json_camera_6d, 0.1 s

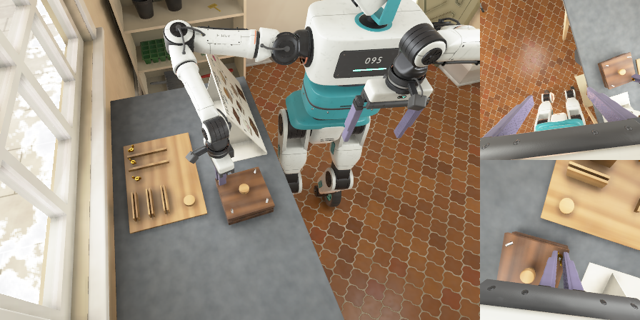R -64 64 1019, 0 56 83, -43 -75 51, 13. L 342 -68 773, 1 56 83, -100 7 -4, 128. Base. Camera 1769, -1 -56 -83
{"right": {"position": [-0.064, 0.064, 1.019], "rotation": [-0.905, 0.351, -0.240, -0.426, -0.748, 0.510], "gripper": 0.013}, "left": {"position": [0.342, -0.068, 0.773], "rotation": [0.080, 0.823, -0.562, -0.997, 0.071, -0.038], "gripper": 0.128}, "base": [0.000, 0.000, 0.000]}

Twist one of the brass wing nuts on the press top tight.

{"right": {"position": [-0.062, 0.065, 1.019], "rotation": [-0.997, -0.056, 0.050, 0.075, -0.822, 0.565], "gripper": 0.000}, "left": {"position": [0.342, -0.068, 0.773], "rotation": [0.080, 0.823, -0.562, -0.997, 0.071, -0.038], "gripper": 0.128}, "base": [0.000, 0.000, 0.000]}
